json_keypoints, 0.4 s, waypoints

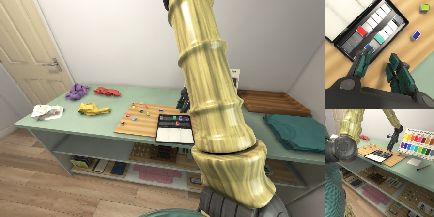R 552 -596 79, 10 32 -94, 96 -27 1, 45. Base. Head -40 36. Camera 117 -57 572, 62 -52 -59, -64 -77 0
{"arm": {"points": [540.6, -634.4, 191.5, 521.2, -587.0, 78.3, 583.7, -604.2, 79.0]}, "base": [0.0, 0.0, 0.000], "head": [-0.697, 0.628]}

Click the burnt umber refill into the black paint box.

{"arm": {"points": [547.7, -705.8, 189.9, 509.2, -672.2, 76.6, 573.0, -660.3, 77.0]}, "base": [-0.1, 0.0, 0.000]}
